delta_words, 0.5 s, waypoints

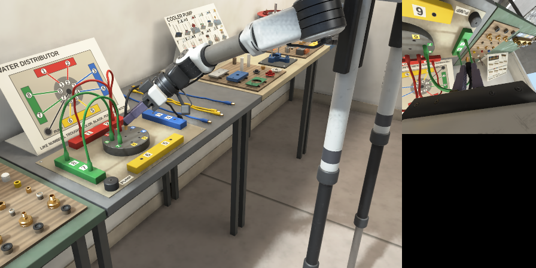R -202 461 962, -77 62 -15, 7 -16 -99, 12. Base. Camera 641, -1 47 88, 100 2 0

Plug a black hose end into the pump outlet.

R left 45 down 79 near 70 tipaway 9 tipright 5 close 12 B500500500
